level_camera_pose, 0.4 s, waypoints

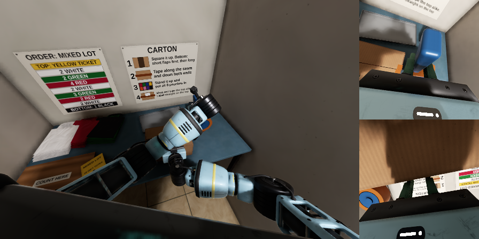R -49 532 417, -22 22 95, -97 0 -22, 30. L 88 381 518, -8 63 77, 96 -15 22, 22. Base. Head 9 41. Camera 649, 0 66 75, 100 0 0
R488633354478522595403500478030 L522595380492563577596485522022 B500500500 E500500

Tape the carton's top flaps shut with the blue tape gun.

R488635354478524594403501477030 L520595379491563577597487522000 E501500
